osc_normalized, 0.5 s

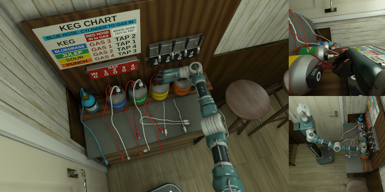R 748 -221 1055, 65 42 -63, -28 91 31, 3, tips 15 34 125, 24 52 126, 6 53 126, -10 40 66, -22 40 59. Base. Camera 237 80 2057, 39 -16 -91, -39 -92 0

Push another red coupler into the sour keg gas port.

[-0.017, -0.014, -0.076, 0.000, 0.000, 0.000, 1.00, 0.005, 0.058, -0.013, -0.009, -0.008, -0.009, -0.004, -0.012, -0.009, 0.000, 0.000, -0.022, 0.005, 0.000, -0.013, 0.000, 0.000, 0.000]
